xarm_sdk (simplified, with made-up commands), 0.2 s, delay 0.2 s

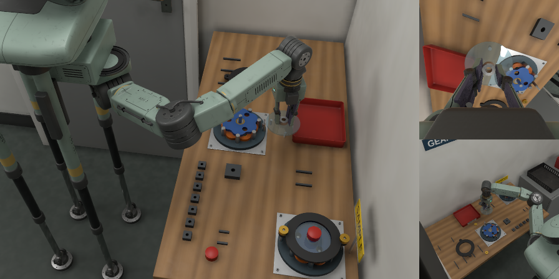R 750 8 150, 1 0 -100, -96 -29 -1, 26. Base. Camera 666 -957 1140, -10 65 -76, 99 15 0
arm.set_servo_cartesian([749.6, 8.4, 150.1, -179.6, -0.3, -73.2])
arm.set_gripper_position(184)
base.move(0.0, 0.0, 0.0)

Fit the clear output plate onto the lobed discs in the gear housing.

arm.set_servo_cartesian([661.2, 48.5, 149.7, -180.1, 0.0, -62.9])
arm.set_gripper_position(108)
base.move(-0.1, -0.2, 0.0)
